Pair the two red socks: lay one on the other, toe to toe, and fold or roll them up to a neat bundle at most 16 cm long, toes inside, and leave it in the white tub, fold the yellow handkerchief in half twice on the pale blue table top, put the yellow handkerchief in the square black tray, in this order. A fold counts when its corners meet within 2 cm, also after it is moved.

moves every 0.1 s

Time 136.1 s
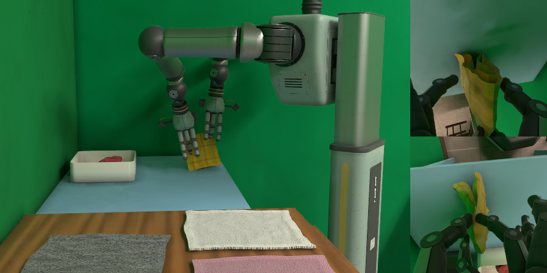C509 R504572740488599499510500400000t500484645i523577645m500502646r477577645e557476793 L484582737519593532487470594060t500540645i523399630m500462647r477398629e462487644

hold
hold
Lt500497500m500503500
Lt500495500m500505500
Lt500495500m500505500
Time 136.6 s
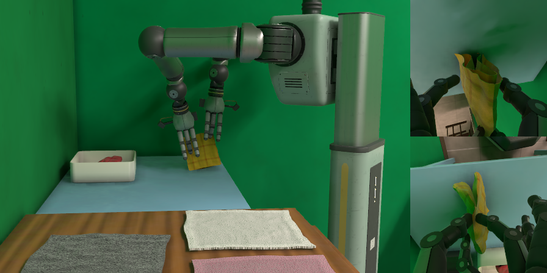C509 R504572740488599499510500400000t500484645i523577645m500502646r477577645e557476793 L484582737519593532487470594054t500537645i523399630m500465647r477398629e462487644

Lt500495500m500505500
Lt500495500m500505500
Lt500495500m500505500
Lt500495500m500505500
Lt500495500m500505500
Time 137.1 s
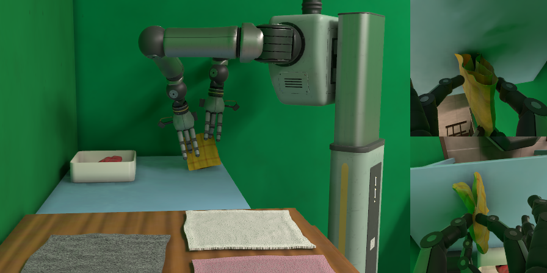C509 R504572740488599499510500400000t500484645i523577645m500502646r477577645e557476793 L484582737519593532487470594041t500531645i523399630m500472647r477398629e462487644

Lt500494500m500505500
Lt500494500m500505500
Lt500494500m500505500
Lt500494500m500505500
Lt500494500m500505500
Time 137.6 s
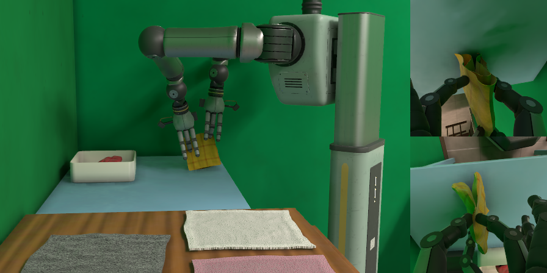C509 R504572740488599499510500400000t500484645i523577645m500502646r477577645e557476793 L484582737519593532487470594025t500523645i523399630m500479647r477398629e462487644

Lt500494500m500505500
Lt500494500m500505500
Lt500494500m500505500
Lt500494500m500505500
Lt500494500m500505500
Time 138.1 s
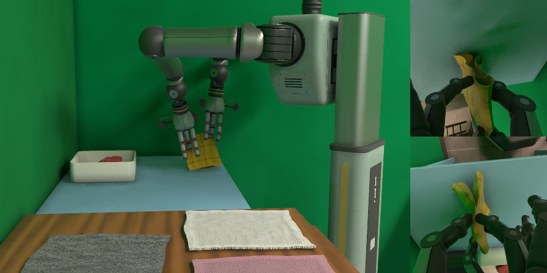C509 R504572740488599499510500400000t500484645i523577645m500502646r477577645e557476793 L484582737519593532487470594010t500514645i523399630m500486647r477398629e462487644

Lt500494500m500506500
Lt500494500m500506500
Lt500494500m500506500
Lt500494500m500506500
Lt500494499m500507499
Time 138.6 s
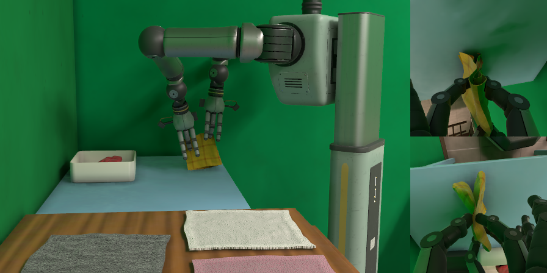C509 R504572740488599499510500400000t500484645i523577645m500502646r477577645e557476793 L484582737519593532487470594000t500509646i523399630m500491648r477398629e462487644

Lm500506499
Lt500491496i500500499m500513494r500501501
Lt500485493i500502502m500522489r500503503
Lt500480490i500505504m500529483r500506505
Li500506505r500506505
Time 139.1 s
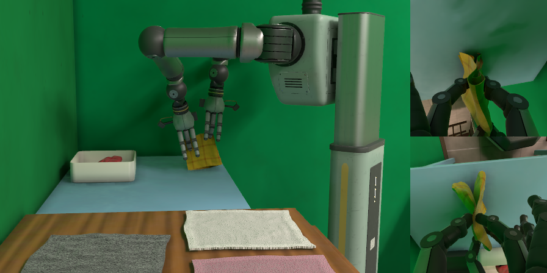C509 R504572740488599499510500400000t500484645i523577645m500502646r477577645e557476793 L484582737519593532487470594000t500508646i523403634m500491648r477402632e462487644

Li500507505r500506505
Li500507505r500506505
Lr500507505
Li500505503r500507504
Li500504503r500507504
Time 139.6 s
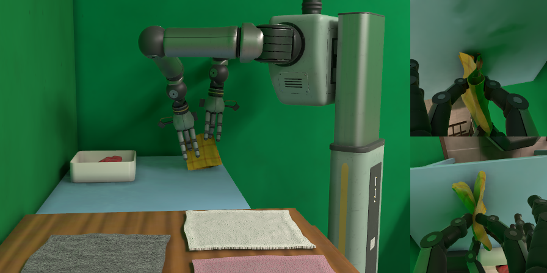C509 R504572740488599499510500400000t500484645i523577645m500502646r477577645e557476793 L484582737519593532487470594000t500508646i523412640m500491648r477412640e462487644

L501498500i500504502r500507504
R501498500 L500496500497500501500r500507504
R501497500 L499494501493500502500i500501500r500507504
R501495500 L499491502489500502500i500503501
R501494500 L498488502486501503500i500504502
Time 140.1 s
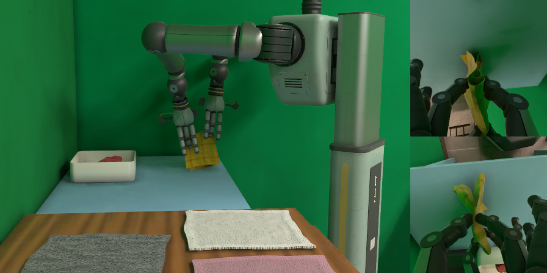C509 R504570740488599499510500400000t500484645i523577645m500502646r477577645e558476793 L483579737517596521488481598000t500508646i523417643m500491648r477420645e463483650

R501494500 L497486502485501503500i500505502e515480540
R502495500 L498488502486501503500i500505502e516481537
R502496499 L499491501490501502500
L500494500494500501500
L500497499497500501500
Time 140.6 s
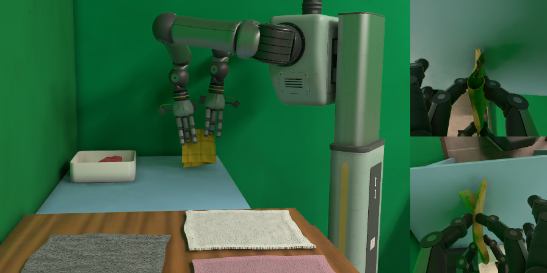C509 R504569740488599499510500400000t500484645i523577645m500502646r477577645e558474793 L482574738514599502490500599000t500508646i523422645m500491649r477421645e470476666

R500499499
hold
hold
hold
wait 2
R501502499 L501501499500500499500t500482490m500529484
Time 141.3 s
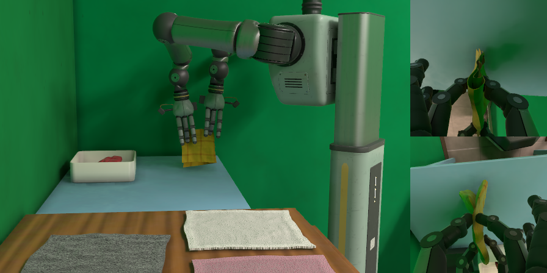C509 R504569740488599499510500400000t500484645i523577645m500502646r477577645e558474793 L482574738513599501490500599000t500508646i523422645m500491649r477421645e470475667

R501504499 L501504499t500493495i500494497m500516491r500494497
R501505499 L500505499t500516499i500486492m500490497r500487492
R501505500 L500504499t500527499i500481489m500472498r500481487
R501505500 L501504499500500499500t500532500i500485490m500467500r500484489
R500504499 L501504499i500489491m500477500r500489492
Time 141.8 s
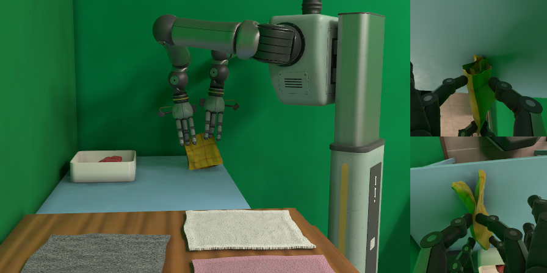C509 R504572740488599499510500400000t500484645i523577645m500502646r477577645e558476793 L481577738515599501490500599040t500528646i523403634m500470647r477404634e470477667

R500502499 L501504499501500499500t500513499m500490500r500494495
L502504499502500498500i500498498
L502503498502500498500t500502500
L502502498502500498500r500499499
L501502499502500498500i500496497
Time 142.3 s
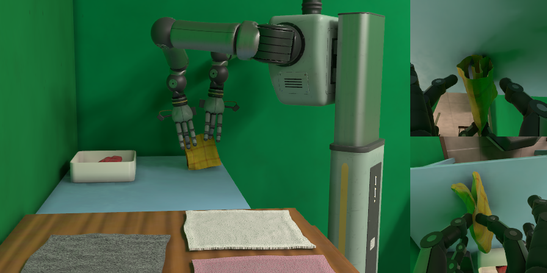C509 R504572740488599499510500400000t500484645i523577645m500502646r477577645e557477793 L482579737518598504490498599063t500541645i523405635m500461647r477398629e469479665

L501502499502500498500
L502503499502500498500i500495496
L502503498502500498500i500496496
Li500496497
hold
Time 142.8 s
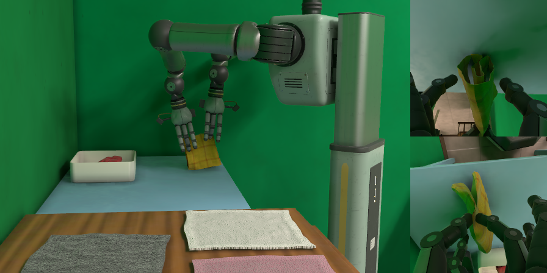C509 R504572740488599499510500400000t500484645i523577645m500502646r477577645e557477793 L482581737521597507490495599063t500541645i523400632m500461647r477398629e467481662

hold
L503503499502499498500
L505507499503499496500
L505509498503500496500
L506509498503500496500
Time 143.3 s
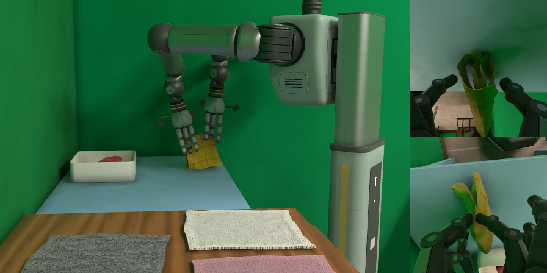C509 R504572740488599499510500400000t500484645i523577645m500502646r477577645e557477793 L484583737526596510489492599063t500541645i523398629m500461647r477398629e466484660

L506509499502500496500
L506508499502500496500
L503504499502500497500
hold
L501499499
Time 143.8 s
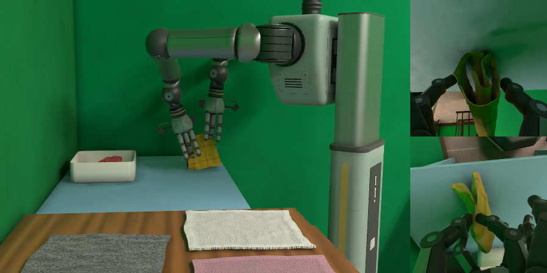C509 R504572740488599499510500400000t500484645i523577645m500502646r477577645e557477793 L486587737531594514488490599063t500541645i523397629m500461647r477398629e465488657

hold
Lt500498500m500502500
L501500500t500495500m500505500
L501501500
L501502501t500495500m500505500
L501502501t500495500m500505500
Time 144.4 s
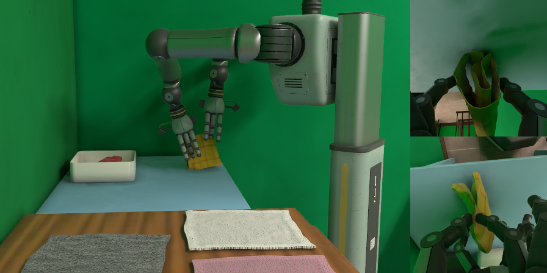C509 R504572740488599499510500400000t500484645i523577645m500502646r477577645e557477793 L486587737531594514488490599054t500537645i523397629m500465647r477398629e465488658

Lt500495500m500505500
L501501500499500500500t500495500m500505500
L501501500t500495500m500506500
L501501501t500494500m500506500
L501501501t500494500m500506500
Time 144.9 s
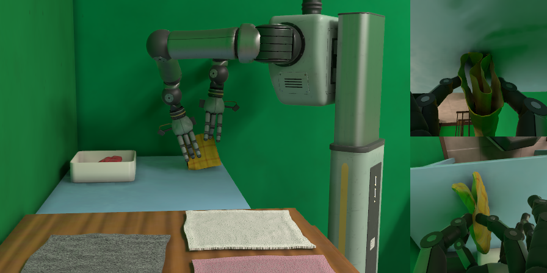C509 R504572740488599499510500400000t500484645i523577645m500502646r477577645e557477793 L486588738531594513488491599039t500530645i523397629m500473647r477398629e466489659

L502502500500500499500t500494500m500506500
L502502500t500494500m500506500
L501501501t500494500m500506500
L501501501t500494500m500506500
L501501500t500494500m500506500
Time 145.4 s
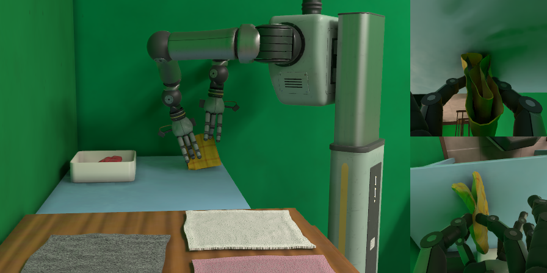C509 R504572740488599499510500400000t500484645i523577645m500502646r477577645e557477793 L486590738532594513488491599022t500522645i523397629m500482647r477398629e466490660

L501501500t500494500m500506500
L501501500t500494500m500506500
L501501500t500494500m500506500
L501501500499501499500t500494500m500506500
Lt500494500m500506500
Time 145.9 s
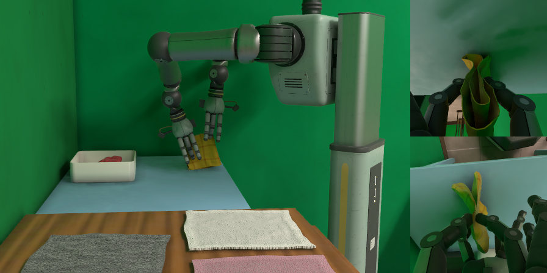C509 R504572740488599499510500400000t500484645i523577645m500502646r477577645e557477793 L486591739533594512489491599006t500514645i523397629m500490647r477398629e467491661

L501500500500500500500t500494500m500506500
Lt500494500m500506500
Lt500493499m500507499
Lt500492499
Lt500491496i500501501m500514494r500501501
Lt500485493i500506505m500523488r500505504
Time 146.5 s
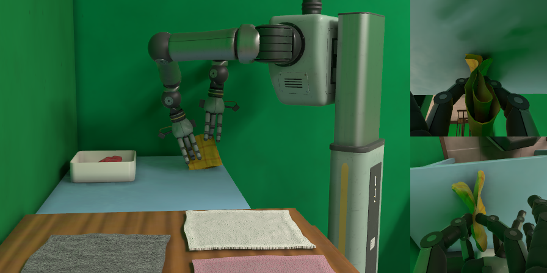C509 R504572740488599499510500400000t500484645i523577645m500502646r477577645e557477793 L486591739533594512489492599000t500510647i523398629m500492649r477398629e467491661

Lt500480489m500531482r500506505
Li500506505r500506505
Li500506505r500506505
Li500506505r500507505
Li500507505r500507505
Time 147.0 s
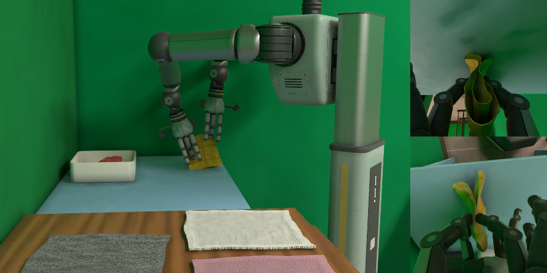C509 R504572740488599499510500400000t500484645i523577645m500502646r477577645e557477793 L486591739533594512489492599000t500510646i523406637m500493649r477407637e467491661

Lr500507504
L499496499r500507504
R501497499 L498493499499500501500i500503502r500507504
R501495499 L496489498497500501500i500503502r500507504
R501494500 L494485498496500501500r500506503
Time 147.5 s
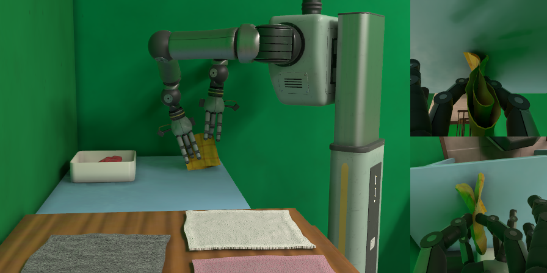C509 R504571740488599499510500400000t500484645i523577645m500502646r477577645e557476793 L485588738532594510489494599000t500510646i523413641m500493649r477417643e467489662

R501493500 L493482498496501502500i500501500
R501493499 L494483498496501502500r500503501
R501495499 L495487498497501501500i500501500
R501496499 L497492498498500500500i500504502
L499496499499500500500i500505502
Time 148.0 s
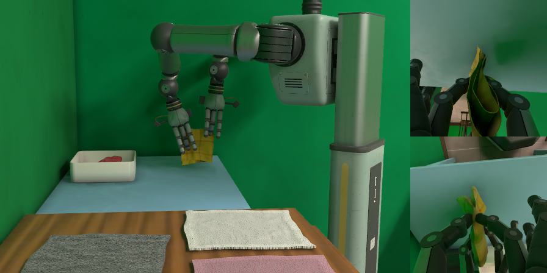C509 R504569740488599499510500400000t500484645i523577645m500502646r477577645e558475793 L482581738531595504490499599000t500510646i523415642m500492649r477422645e468483665

Li500505502
Li500504502
Li500503501
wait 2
R501501501 L501502500
R501503502 L502505502
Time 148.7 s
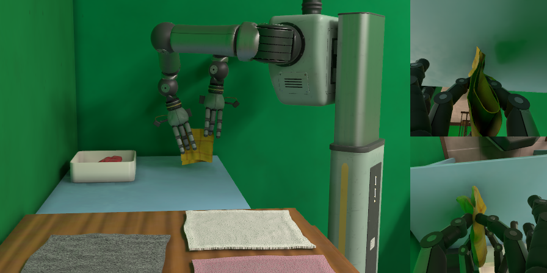C509 R504569740488599499510500400000t500484645i523577645m500502646r477577645e558475793 L482581738531595503490500600000t500510646i523423645m500492649r477422645e469483666

R501506504 L502509504500500501500
R500509504 L503513505499500502500
R501511497 L503514500
R502511487e490505492 L503512492500500501500
R503511478 L503510485501500501500
